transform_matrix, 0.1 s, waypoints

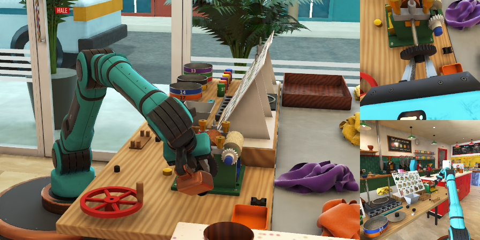R 641 -672 891, 25 60 -76, 96 -5 28, 24. Base. Camera 762 -1933 1414, -13 95 -30, 99 14 1
matrix: -0.127 0.960 0.252 0.641 0.796 -0.053 0.602 -0.672 0.591 0.277 -0.758 0.891; gripper: 0.024
base: 0.000 0.000 0.000

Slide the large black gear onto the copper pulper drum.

matrix: -0.089 0.975 0.203 0.642 0.790 -0.055 0.610 -0.669 0.606 0.215 -0.766 0.893; gripper: 0.000
base: 0.000 0.001 0.000
